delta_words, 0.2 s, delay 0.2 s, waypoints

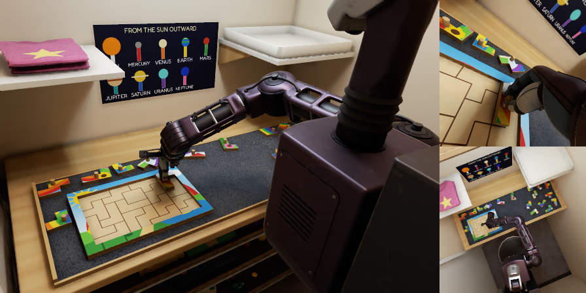R -122 532 748, -4 100 0, -28 -1 96, 6, tips 12 29 105, 20 46 106, 5 47 105, -8 35 52, -18 33 47. Base. Camera 572, 3 49 87, 100 -7 0

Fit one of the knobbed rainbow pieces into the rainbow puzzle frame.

R down 2 tipaway 0 open 4t500497500i500503500m500503500r500500500l500500501
